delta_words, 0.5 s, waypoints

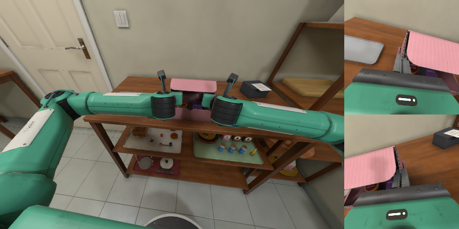R 190 279 456, 17 34 92, 98 4 -19, 2. L -6 280 484, 9 34 93, 100 -3 -9, 2. Base. Head 8 40. Camera 402, 0 65 76, 100 0 0

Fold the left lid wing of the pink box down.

R left 4 down 19 near 8 tipaway 9 tipright 1 close 2 L right 2 down 18 near 7 tipaway 10 tipright 1 close 2 E500500
